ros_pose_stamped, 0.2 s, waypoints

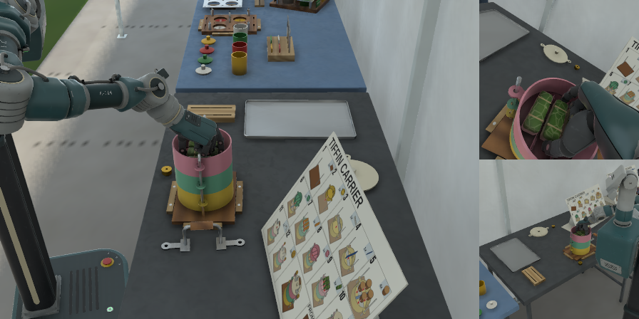R 442 -319 141, 4 17 -98, 97 -24 0, 48, tips 16 4 124, 15 90 126, 6 45 63, -10 43 56, -22 42 51. Base. Camera 290 -1372 867, 18 80 -58, 97 -23 -1
pose: {position: {x: 0.4420, y: -0.3192, z: 0.1410}, orientation: {x: -0.784, y: -0.615, z: -0.069, w: 0.054}}
gripper: {position: 0.0480}
thumb: {thumb_x: 0.0156, thumb_y: 0.0040, thumb_z: 0.1245}
index: {index_x: 0.0150, index_y: 0.0896, index_z: 0.1257}
middle: {middle_x: 0.0062, middle_y: 0.0445, middle_z: 0.0628}
ring: {ring_x: -0.0102, ring_y: 0.0426, ring_z: 0.0561}
little: {little_x: -0.0218, little_y: 0.0415, little_z: 0.0507}
base: {forward: 0.0000, left: 0.0000, turn_left: 0.000}

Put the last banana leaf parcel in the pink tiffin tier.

pose: {position: {x: 0.4419, y: -0.3193, z: 0.1412}, orientation: {x: -0.784, y: -0.615, z: -0.069, w: 0.054}}
gripper: {position: 0.0488}
thumb: {thumb_x: 0.0157, thumb_y: 0.0030, thumb_z: 0.1245}
index: {index_x: 0.0149, index_y: 0.0907, index_z: 0.1257}
middle: {middle_x: 0.0062, middle_y: 0.0446, middle_z: 0.0627}
ring: {ring_x: -0.0106, ring_y: 0.0421, ring_z: 0.0558}
little: {little_x: -0.0214, little_y: 0.0415, little_z: 0.0506}
base: {forward: 0.0002, left: 0.0001, turn_left: 0.000}
